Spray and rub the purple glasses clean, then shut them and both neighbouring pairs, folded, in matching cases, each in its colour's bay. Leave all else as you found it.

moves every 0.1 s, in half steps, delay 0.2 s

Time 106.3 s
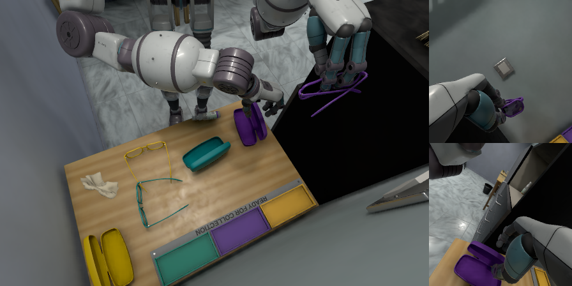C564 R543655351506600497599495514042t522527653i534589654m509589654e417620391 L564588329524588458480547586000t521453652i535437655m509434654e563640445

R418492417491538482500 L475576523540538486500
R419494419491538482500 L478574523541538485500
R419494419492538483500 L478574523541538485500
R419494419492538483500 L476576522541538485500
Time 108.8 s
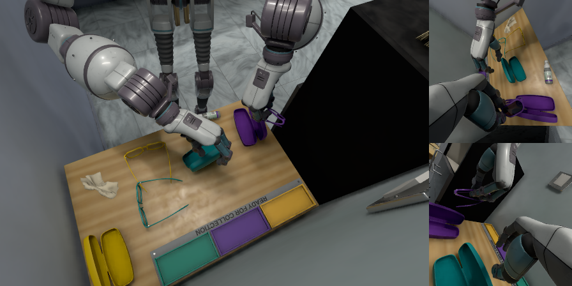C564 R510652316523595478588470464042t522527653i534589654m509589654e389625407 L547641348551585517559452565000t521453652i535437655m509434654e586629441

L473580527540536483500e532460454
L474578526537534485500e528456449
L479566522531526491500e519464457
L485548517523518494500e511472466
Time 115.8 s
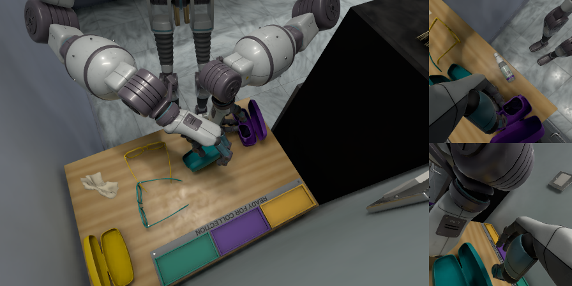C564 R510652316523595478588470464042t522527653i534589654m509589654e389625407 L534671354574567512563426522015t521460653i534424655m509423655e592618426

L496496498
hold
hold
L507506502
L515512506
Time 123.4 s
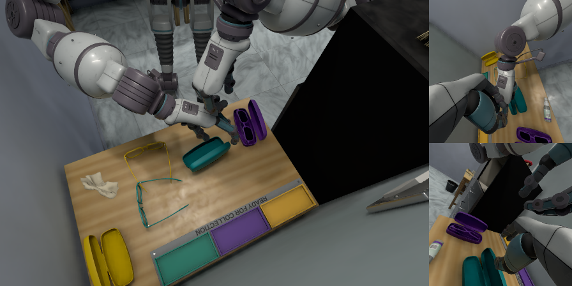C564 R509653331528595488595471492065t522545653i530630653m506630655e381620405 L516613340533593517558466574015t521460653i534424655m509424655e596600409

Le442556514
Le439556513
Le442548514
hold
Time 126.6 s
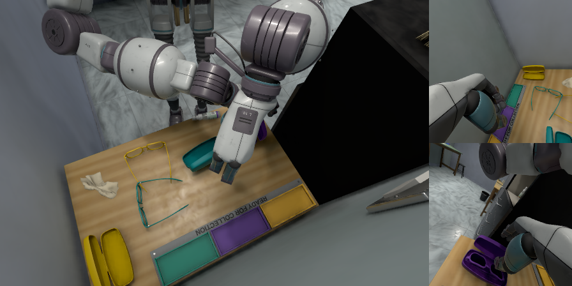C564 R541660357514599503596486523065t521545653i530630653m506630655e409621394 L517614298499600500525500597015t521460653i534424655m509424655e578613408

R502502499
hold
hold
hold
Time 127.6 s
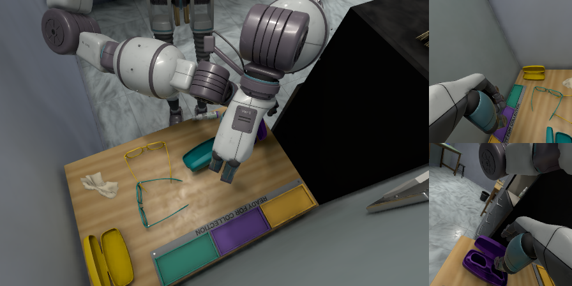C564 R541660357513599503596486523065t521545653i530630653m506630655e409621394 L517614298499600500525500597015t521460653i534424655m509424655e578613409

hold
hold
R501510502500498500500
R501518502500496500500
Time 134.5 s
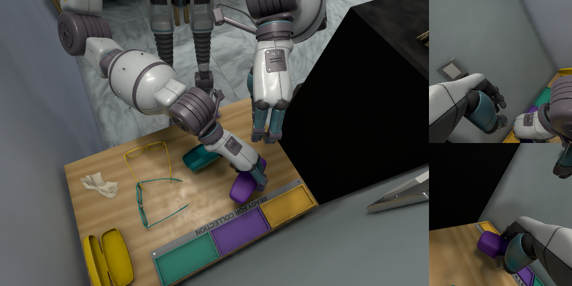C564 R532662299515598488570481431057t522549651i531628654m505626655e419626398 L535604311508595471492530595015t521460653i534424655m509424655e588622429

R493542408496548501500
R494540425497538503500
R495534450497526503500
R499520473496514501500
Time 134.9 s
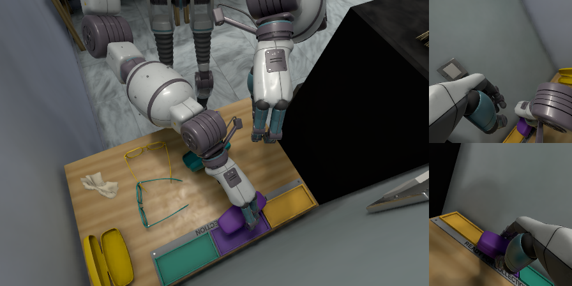C564 R530670281510598484546481413057t521549651i531628654m505626655e434625397 L535604311508595471492530595015t521460653i534424655m509424655e588622429

hold
hold
hold
hold
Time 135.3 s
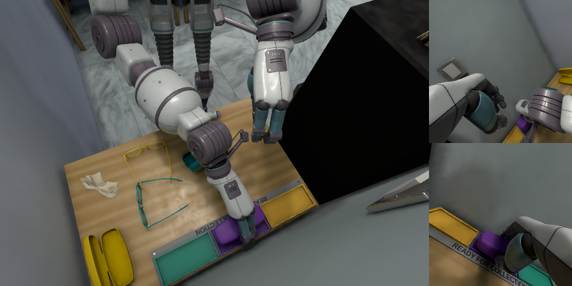C564 R530671279509598482542480412057t521549651i531628654m505626655e438625397 L535604311508595471492530595015t521460653i534424655m509424655e588622429

hold
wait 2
R503500500
hold
R503500500
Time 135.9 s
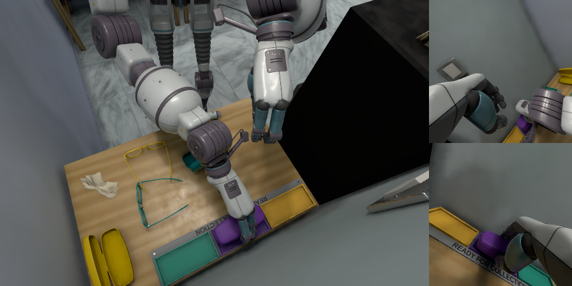C564 R530671279509598482542480412057t521549651i531628654m505626655e438625397 L535604311508595471492530595015t521460653i534424655m509424655e588622429

hold
hold
R505506493500506500500
R510514484500510500500
R512518486500510500500e524490491
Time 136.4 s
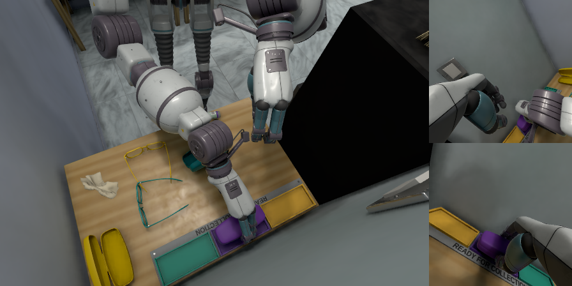C564 R531672278508598482540480411057t521549651i531628654m505626655e439625397 L534604311508595471492530595015t521460653i534424655m509424655e588622429

R508520491e510490490
R502522496e497492490
R499520498500502500500e492494491
R499510498
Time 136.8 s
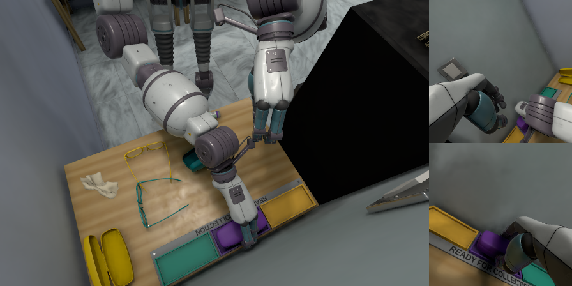C564 R532677276507598482537480409057t521549651i531628654m505626655e442623395 L535604311508595471492530595015t521460653i534424655m509424655e588622429

hold
hold
hold
hold
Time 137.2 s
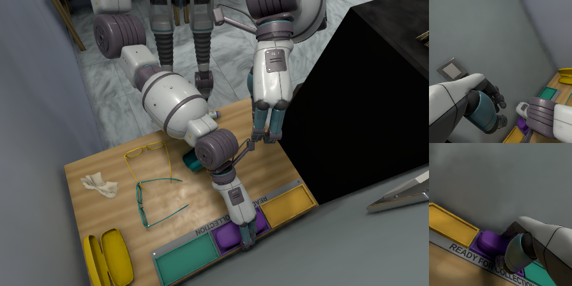C564 R532678276507598482536480409057t521549651i531628654m505626655e442622395 L535604311508595471492530595015t521460653i534424655m509424655e588622429

hold
Rt501494500i499500500m500500501
Rt502495500i500499500m500500501
Rt502495500i501500500m500500499
Rt501498500i500501500m500500499
Rt499501500i500501500
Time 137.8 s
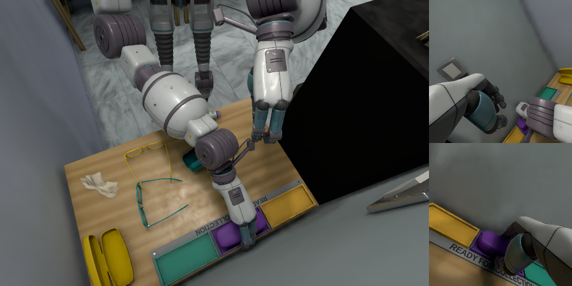C564 R532678276507598482536480409061t523545651i530627654m505626656e442622395 L535604311508595471492530595015t521460653i534424655m509424655e588622429

Rt499502500
Rt499502500
hold
hold
R498482501 L489500522503498495500t500503500i500497500m500497500
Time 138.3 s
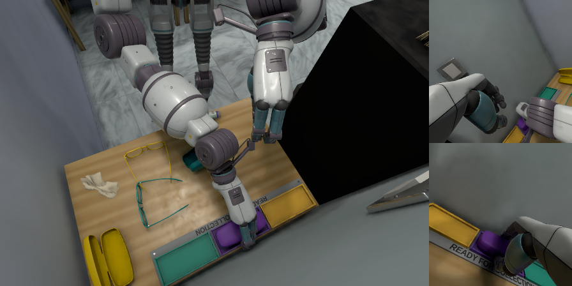C564 R532678276507598482536480409061t522546651i530628654m505627655e442622395 L535604311508595471492530595015t521460653i534424655m509424655e588622429

R496460501 L475502546508494491500t500507500i500493500m500493500
R481440502499498498500 L460508571513492484500t500510500i500491500m500491500
R464432503t500499501 L451518589518490478500t500511500i500490500m500490500
R433438497500500500500 L447532594520490474500e472508487
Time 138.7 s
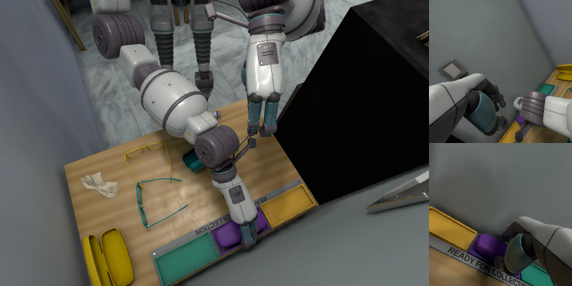C564 R530669276508598481537480409061t522546651i530628654m505627655e439622394 L530605322517596478490524597031t521468653i534416655m509416655e585623429

R416446488 L448542591521490475500e470510488
R419460486 L454558586520490477500
R440472489 L456570579519490479500e457530514
R469484494 L461580573516490482500e422560550
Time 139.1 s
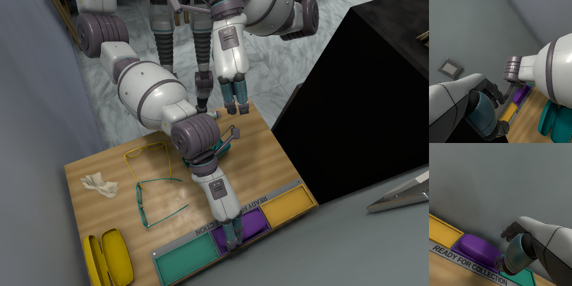C564 R515659275508598481537479409062t522545652i530628654m505627655e426623394 L521614340532594490487515598041t521473653i534411655m509411655e580626428

R490494498 L465586564515492483500e400576580
L466596560513494484500e398574600
L470598552510494487500e405562608
L475606546510496490500e426546603
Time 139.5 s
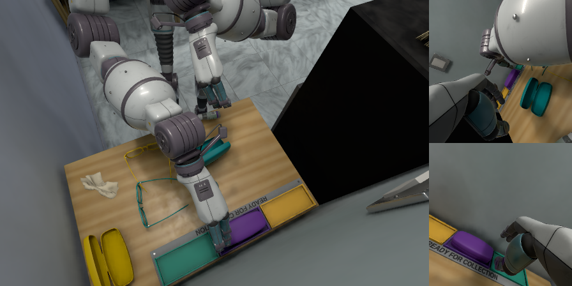C564 R512657274508598481537480409062t522545652i530628654m505627655e423623394 L513634355544590503482506598042t521473653i534411655m509411655e562639443

L480610539508496491500
L484610531505498491500
L487606526504498492500
L489586522503498495500
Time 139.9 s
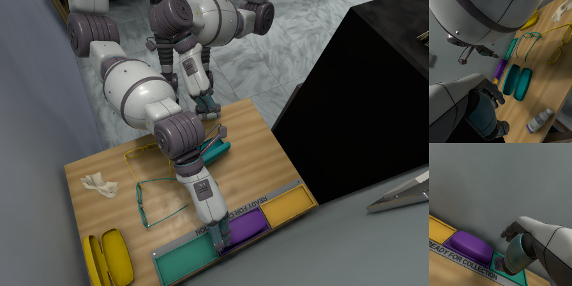C564 R511657274508598481537480409062t522545652i530628654m505627655e423623394 L510654363550586509479502598042t521473653i534411655m509411655e552646461

L493560516
L495532509
hold
hold
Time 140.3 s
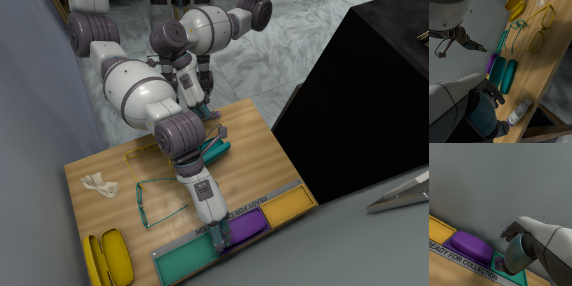C564 R512657274508598481537480409062t522545652i530628654m505627655e423623394 L508668366552585511479501598042t521473653i534411655m509411655e551647467

hold
hold
L500500500502500499500
hold
hold
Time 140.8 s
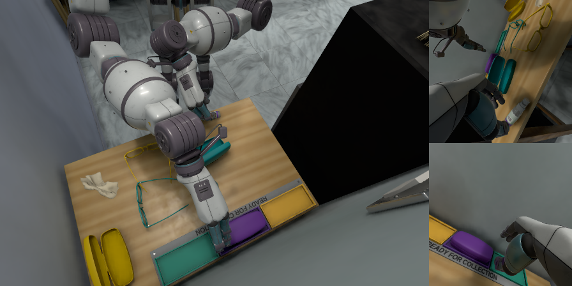C564 R512657274508598481537480409062t522545652i530628654m505627655e423623394 L508668366552585511479500598042t521473653i534411655m509411655e551647467

L500510500499500508500t500497500i500502500m500502500e511498507
L500520500497502515500t500494500i500505500m500505500
L500530500498502514500t500494500i500505500m500505500
L498536501499502508500t500495500i500505500m500505500
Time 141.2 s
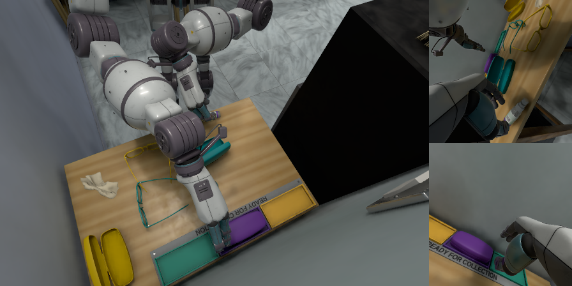C564 R512657274508598481537480409062t522545652i530628654m505627655e423622394 L508670366548587510479500598037t521471653i534413655m509413655e553647468

L498534501t500496500i500505500m500505500
L500532500498500501500t500496500i500505500m500505500
L500520500t500496500i500505500m500505500
Lt500496500i500501500m500505500
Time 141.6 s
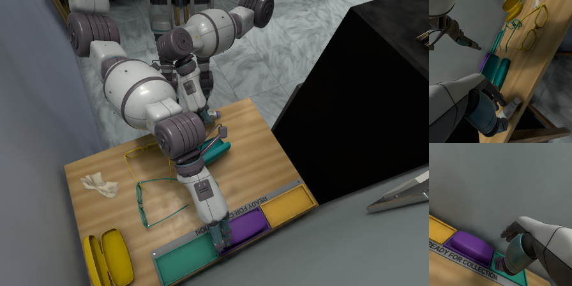C564 R512657274508598481537480409062t522545652i530628654m505627655e423623394 L508678366544589509480500598023t522464653i534421655m509421655e554647472

Lt500501500m500505500
Lm500506500
Lt500496499i499503499m500501499
Lt501487497i499506499m500503498
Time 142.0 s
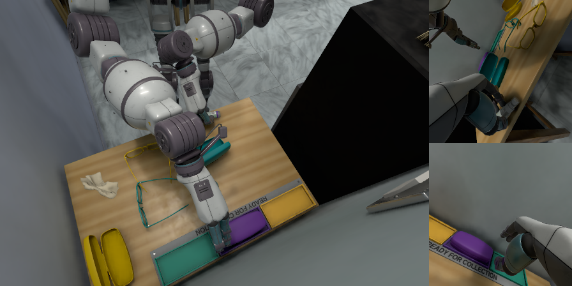C564 R512657274508598481537480409062t522545652i530628654m505627655e423623394 L508678366544589509480500598020t521465653i534421655m509426655e554647472

Lt501488497i499505499m500502498
Li499505499
L500498500t501490498i499506498m499505498
L500482500t501490498i499507498
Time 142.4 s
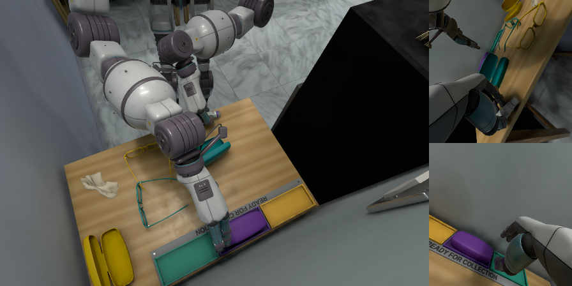C564 R512657274508598481537480409062t522545652i530628654m505627655e423623394 L508678366544589509480500598017t521461653i534421655m509425654e554647472

L500462500t502489497m499506498
L502446499498500501500t502487497i499508498m500506498
L503440500499500506500e504498486
L511434501495498522500t502485496i499509497m500507497e517498505
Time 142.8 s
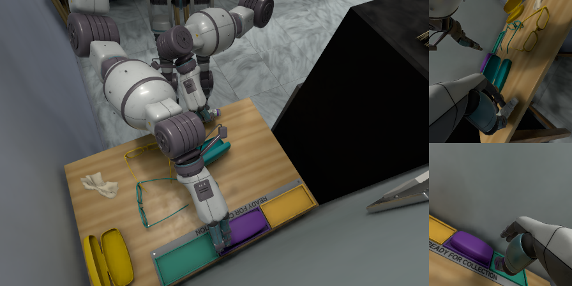C564 R512657274508598481537480409062t522545652i530628654m505627655e423623394 L508671366544589509480500598016t521460653i534422655m509426654e553647471

L524432504490496539500
L532444508487496551500t503483495i498510497m499509496
L533460509486496555500
L532474508486496555500
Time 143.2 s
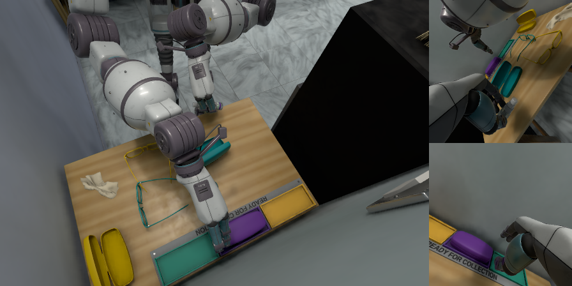C564 R512657274508598481537480409062t522545652i530628654m505627655e423623394 L511658367520598503478501598015t521460653i534423654m509426655e558647477

L533484506486496555500
L532492505486496555500
L532500508486494555500e541476593
L532506508484494557500
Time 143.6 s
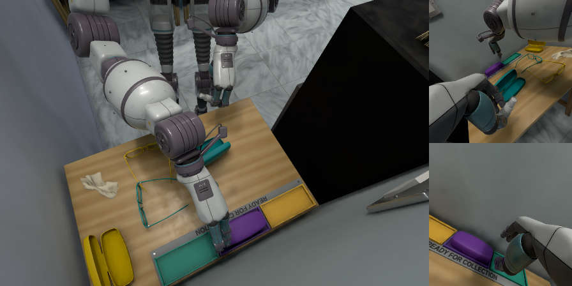C564 R512657274508598481537480409062t522545652i530628654m505627655e423623394 L516654368480598493475502597015t521460653i533423655m509426654e566644495

L532512508484496557500
L532520508484496557500
L529528507484494557500
L529542507486494555500
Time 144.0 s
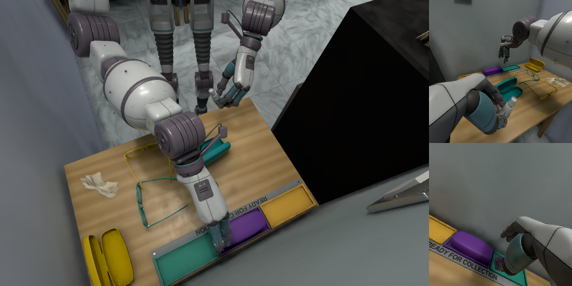C564 R512657274508598481537480409062t522545652i530628654m505627655e423623394 L521655369439577481472502596015t521460653i533423655m509426654e575638513

L529550507486496553500
L525550506487496544500
L522546505491494533500
L514530502497496518500
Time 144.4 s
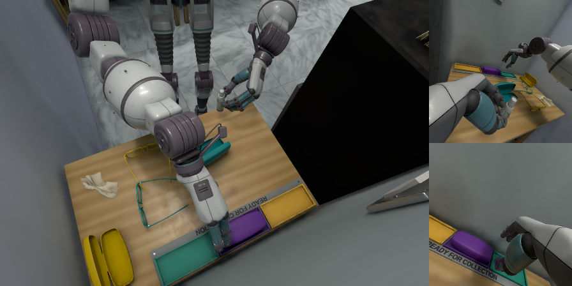C564 R512657274508598481537480409062t522545652i530628654m505627655e423623394 L525663370418549473469501595015t521460653i533423655m509426654e589628520

hold
L498502501
hold
hold
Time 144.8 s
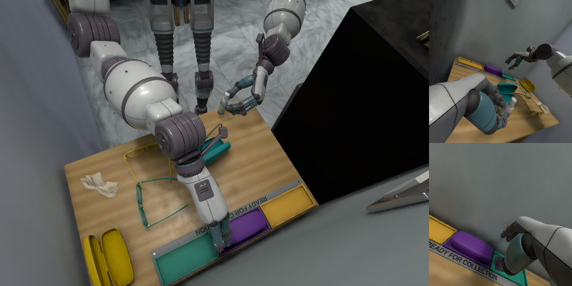C564 R512657274508598481537480409062t522545652i530628654m505627655e423623394 L526665370415545471468500595015t521460653i533423655m509426654e595625519

hold
L502504499502500493500
L504508499504500486500
L504512499506500485500
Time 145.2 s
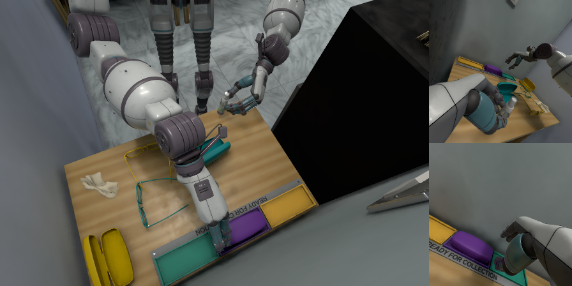C564 R512657274508598481537480409062t522545652i530628654m505627655e423623394 L527666370417548472468500595015t521460653i533423655m509426654e594625519

L506514501506500485500
L504516499
L504516499502500496500
L502516499
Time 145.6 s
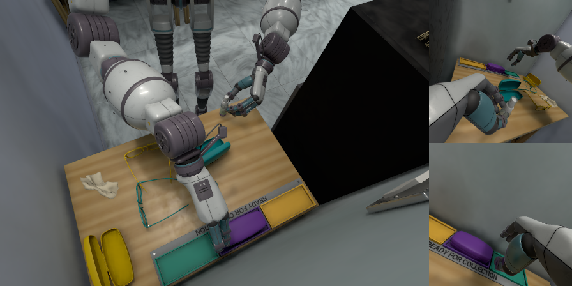C564 R512657274508598481537480409062t522545652i530628654m505627655e423623394 L528670370421555473468499595015t521460653i533423655m509426654e588628520

L500514500
L498510501499500498500
hold
hold
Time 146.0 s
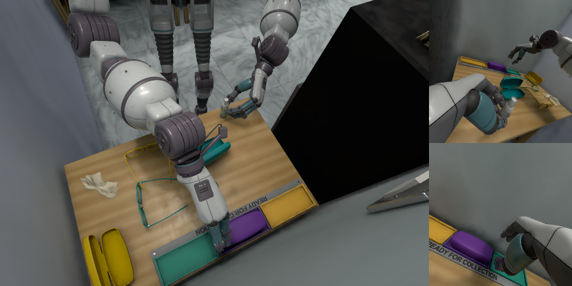C564 R512657274508598481537480409062t522545652i530628654m505627655e423623394 L528672370422556473468500595015t521460653i533423655m509426654e588628520

hold
L503500500t502487497i499508498m499506498
Lt501496499i500503499m500502499
Lt500501500i500499500m500499500
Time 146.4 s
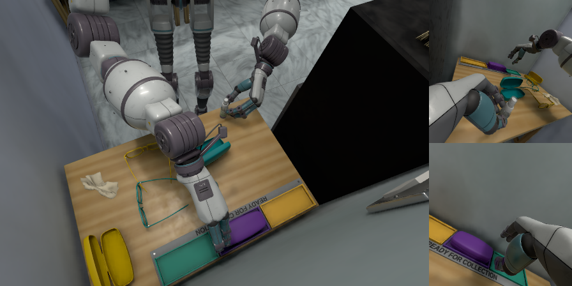C564 R512657274508598481537480409062t522545652i530628654m505627655e423623394 L528672370422556473468500595015t521460653i533422655m509426654e588628520

hold
Lt500501500m500498500
L503500500i500499500
L511500504t500503500i500497500m500497500
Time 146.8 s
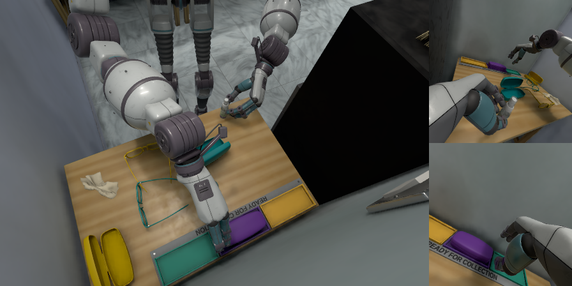C564 R512657274508598481537480409062t522545652i530628654m505627655e423623394 L528672370422556473468500595019t521462653i534421655m509425654e589628520

L521498506t500507500i500494500m500492500
L528494509501500502500t500509500i500491500m500489500
L530488509t500510500i500490500m500488500
L532482511i500494500
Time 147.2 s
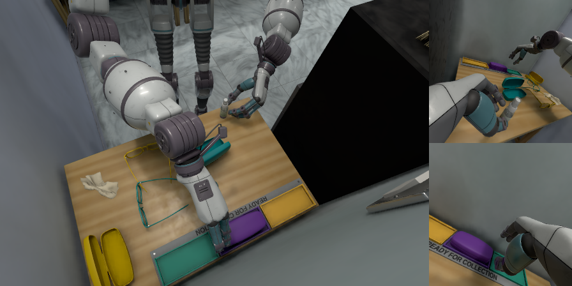C564 R512657274508598481537480409062t522545652i530628654m505627655e423623394 L532671371422556473468500595032t521468653i534415655m509417654e593625521

L529480510i500498500
L518486506
hold
Lt501500500
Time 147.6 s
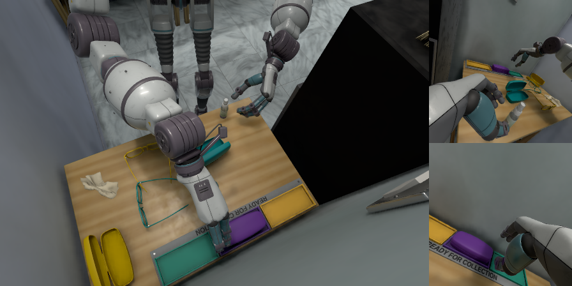C564 R512657274508598481537480409062t522545652i530628654m505627655e423623394 L538668373421556474468499595045t521475653i534409655m509409654e599621522

hold
R497500500500502500500t499487501i503498500m504500499 Lt500497500i500503500m500502500
R484502503504512499500i503495500m504496499e495502504 Lt500494500i500506500m500505500
R471506505507524497500i502493500m503493500e486500501 Li500506500
R455508508513538494500i501491500m501491500e484502503 Lt500495500i500507500m500505500
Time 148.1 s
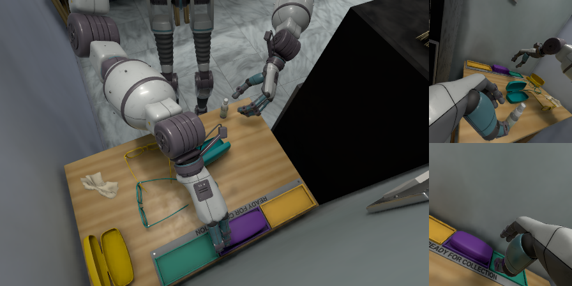C564 R509657274507598483531481407069t521534653i533623655m509624654e423623394 L538668373421556474468499595037t521471653i534413655m509413654e599621522

R444510510517548492500t500498500i500490500m500490500e483500501 Lt500496500i500507500m500505500
R436512510519552492500i500490500m500489500e483498498 Lt500496500i500507500m500505500
R437510507519554492500t500498500i500490500m500489500e497502503 Lt500496500i500507500m500505500
R438512509519554492500i500490500m500489500e499498498 Lt500496500i500507500m500505500
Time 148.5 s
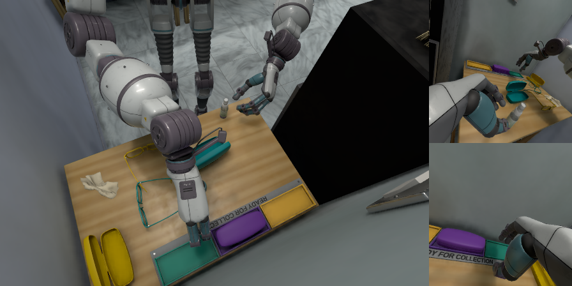C564 R499659276509599491501490400061t521531653i533612655m509613654e419623394 L538668373421556474468499595026t522466653i534421655m509418654e599621522

R439512511518554493500i500490500m500490500e494492492 Lt500495500i500507499m500505500
R438508509518554493500t501495500i500490500m500490500e499492493 Lt500495500i500507499m500505500
R439514511521554494500i500489500m500490500 Lt500495500i500506500m500505500
R439514511521554494500t500496500i500489500m500489500 Lt500495500i500505500m500505500
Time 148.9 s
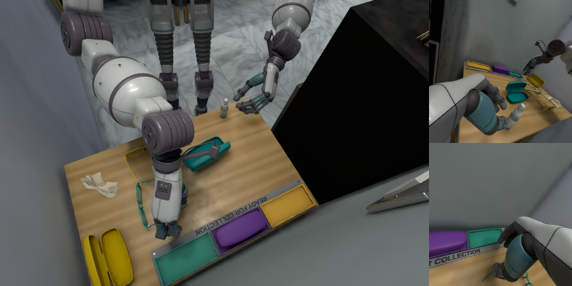C564 R484662279514599500458507410049t521527653i533597655m509597654e418622394 L538668373421556474468499595011t522460653i534431654m509425655e599621522

R439512511521554494500t500497500i500489500m500489500 Lt500495500i500504500m500505500
R438512512519554492500t500503500i500500499m500500499 Lt500495500m500505500
R438512512519554492500t500499500i500499500m500499500 Lt500495500m500505500
R435512511521554494500t500503500i500497500m500497500 Lt499495500m500505500
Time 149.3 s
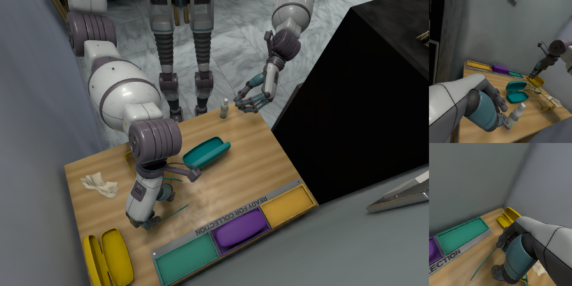C564 R473664281521598507430520431042t521525653i533587654m509587654e422623395 L538668373421556474468499595001t522455654i534435655m509431655e599621522

R438512512521550494500t500504500i500496500m500496500e508492488 Lt500496499i499502499m500502499
R449510510516542495500i500497500m500497500 Lt501485494i498507497m499507496
R462508507510530497500t500504500 Lt503472488i497513494m499513493
R480504504507516499500t500504500i500498500m500498500 Lt504469486i496515494m499514493
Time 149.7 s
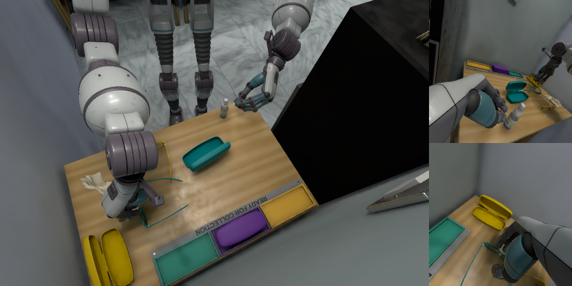C564 R460666284530595510412531463035t522529653i533585654m509585654e424623393 L538668373421556474468499595000t521449652i533437654m509436653e599621522

Rt499500500i501500500m500499500 Lt503478490i497511495m499509495
Rt500501500i500499500 Lt501486494i498507497m497505497
Ri500501500m500501500 Lt501493496i500504498m497502499
Lt500501499i501500500m498498501
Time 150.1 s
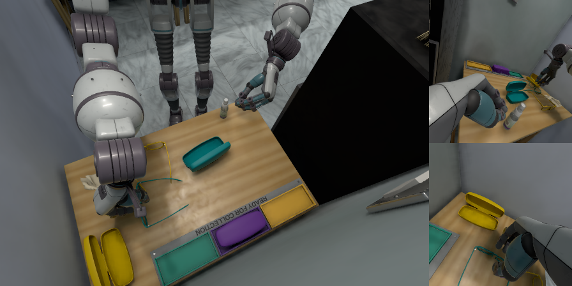C564 R458666284531595511410533471032t521531653i534583654m509584654e425622393 L538668373421556474468499595000t522447652i534437654m509437653e599621522

Lt500502500i501499500m500497501
R500502500t500501500i500499500m500498500
R497514500499500498500t500505500i500496500m500495500 Lm500499501
R496530501i500496500
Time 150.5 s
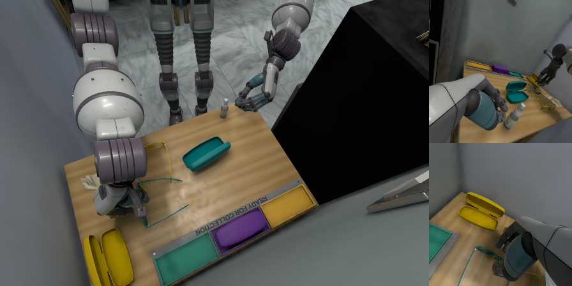C564 R458667284531595511410533471031t521532653i534584654m509583654e425622393 L538668373421556474468499595000t521449652i535436654m508435654e599621522

R496540501t500504500i500496500m500495500 Lt502487495i498506498m499507497
R497538500t500504500i500496500m500495500 Lt504473488i496513495m499513493
R499534498t500504500i500495500m500495500 Lt505470485i496515493m499514491
R500530500498500501500t500504500i500495500m500495500 Lt503479490i497511495m500509494
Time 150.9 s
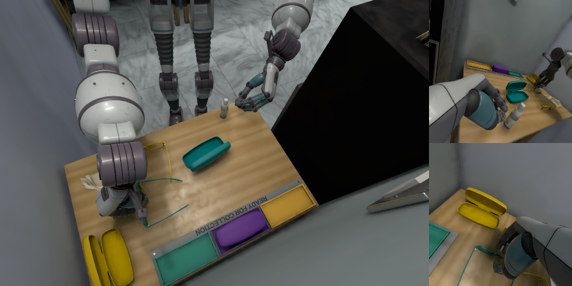C564 R457674284531594511410533471018t522538653i534578655m509576654e425623394 L538668373421556474468499595000t521444650i535437654m507438653e599621522

R501518502t500504500i500495500m500495500 Lt502490495i497507497m502503498
Rt500504500i500495500m500495500 Lt501502501i497502500m502497503
Rt500504500i500495500m500495500 Lt499509503i499499501m501495504
Rt499504500i500495500m500495500 Lt498513504i500498501m501493504
